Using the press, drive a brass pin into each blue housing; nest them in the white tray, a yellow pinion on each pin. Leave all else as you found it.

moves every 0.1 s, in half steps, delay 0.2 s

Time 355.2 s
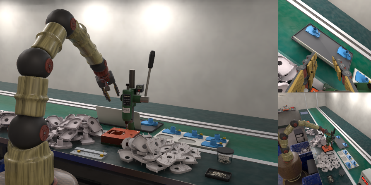C511 R469593699524572566588455517044e427499564

R536518554477456448500
R541520550477456448500
R544524544475458447500
R548526540475460447500
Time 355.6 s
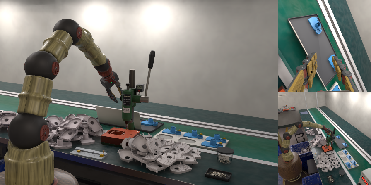C511 R476597711529574561557435551044e430508576

R551526537475460447500
R554528532474462445500
R560532526472464444500
R563534524470466444500
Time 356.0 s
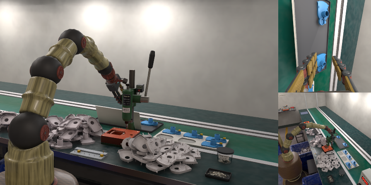C511 R486603720539572557513434574044e433518586

R564536520468468445500
R569538515465470445500
R570538511464472446500
R568538508464476449500
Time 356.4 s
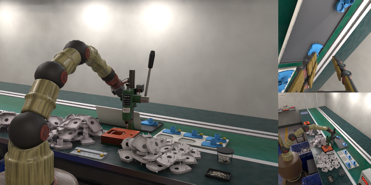C511 R498611725553567552472456585044e435530595

R559534508466480455500
R544524506474486466500
R530514503482490478500
R514502498
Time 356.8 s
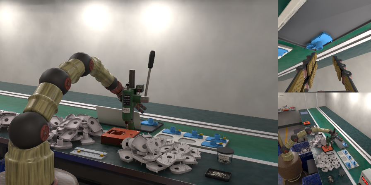C511 R512620728567560545448495585044e438543602

R504496496499498496500
hold
hold
hold
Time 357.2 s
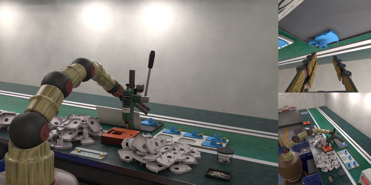C511 R514621728569558544446501584044e438545602

hold
R510508499
R522522504
R534538510
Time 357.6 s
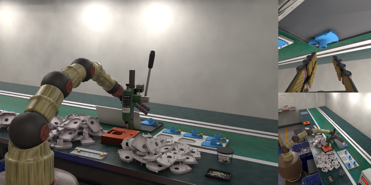C511 R514621729569558544446500584044e438546603

R536540513
R532536511501498499500
R525528509
R518520508
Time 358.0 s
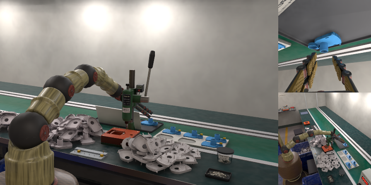C511 R520629731569558544446500584044e442556606

R514514506
R508508500
hold
hold
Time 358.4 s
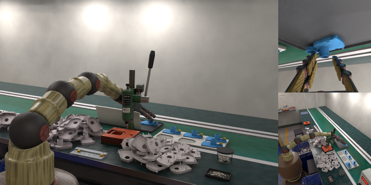C511 R524634734569557545445500584044e444563607

R500494494501500501472
hold
hold
hold
